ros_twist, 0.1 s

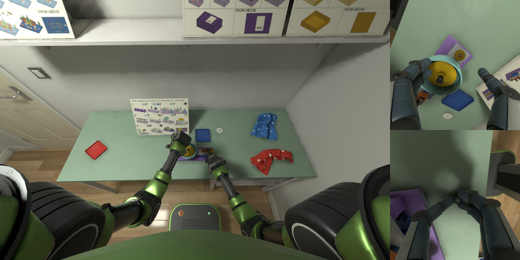R 409 -112 819, -8 1 -100, -100 -1 8, 7, tips 0 -11 145, 12 14 147, -12 11 146. L 518 108 921, 0 0 -100, 82 58 0, 89, tips 0 54 146, 12 -52 147, -12 -52 147. Base. Head 0 57. Camera 102 0 1796, 54 0 -84, 0 -100 0

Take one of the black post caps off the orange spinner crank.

right_twist: {linear: {x: 0.000, y: 0.000, z: 0.000}, angular: {x: 0.00, y: 0.00, z: 0.00}}
right_gripper: {position: 0.000}
right_thumb: {thumb_x: 0.000, thumb_y: 0.000, thumb_z: 0.000}
right_index: {index_x: 0.000, index_y: 0.000, index_z: 0.000}
right_middle: {middle_x: 0.000, middle_y: 0.000, middle_z: 0.000}
left_twist: {linear: {x: 0.007, y: -0.111, z: 0.002}, angular: {x: 0.00, y: 0.00, z: 0.00}}
left_gripper: {position: 0.068}
left_thumb: {thumb_x: 0.000, thumb_y: -0.027, thumb_z: 0.001}
left_index: {index_x: 0.000, index_y: 0.031, index_z: 0.001}
left_middle: {middle_x: 0.000, middle_y: 0.031, middle_z: 0.001}
cmd_vel: {linear: {x: 0.000, y: 0.000}, angular: {z: 0.00}}
head: {pan: 0.00, tilt: 0.00}
